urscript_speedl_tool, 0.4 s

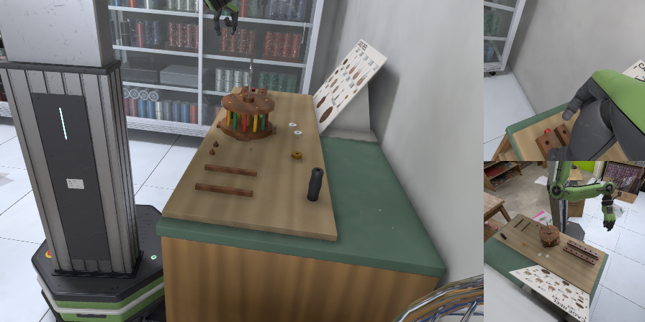R -51 174 1384, 2 100 7, 89 -5 46, 26, tips 15 18 124, 15 76 125, 6 43 74, -10 40 66. Base. Camera 1169, 3 48 88, 100 -7 0

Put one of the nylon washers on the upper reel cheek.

speedl(in_tool([0.000, 0.000, 0.000, 0.00, 0.00, 0.00]), a=5)
rq_move(184)
set_thumb([0.000, 0.000, 0.000])
set_index([0.000, 0.000, 0.000])
set_middle([0.000, 0.000, 0.000])
set_ring([0.000, 0.000, 0.000])
set_base([0.000, 0.000, -0.514])
